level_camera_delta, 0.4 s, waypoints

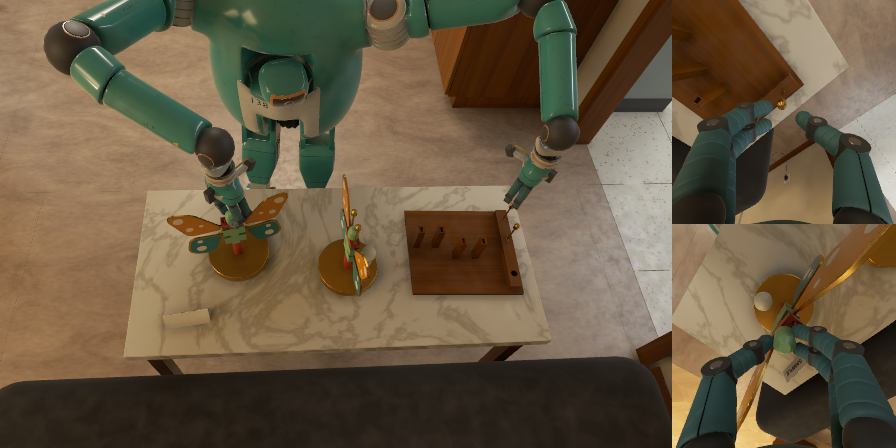R -174 999 595, 1 100 -1, 77 -1 -63, 19, tips 0 -20 146, 12 16 147, -12 17 147. L 511 1047 702, 0 100 0, 68 0 74, 26, tips 0 22 145, 12 -21 146, -12 -21 147. Base. Camera 1193, 5 86 50, 100 -6 0

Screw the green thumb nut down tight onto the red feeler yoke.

R501500500500509500481t500525488i500481492m500483493 L500500500500500500500t500500500i500501500m500500500 B500500500
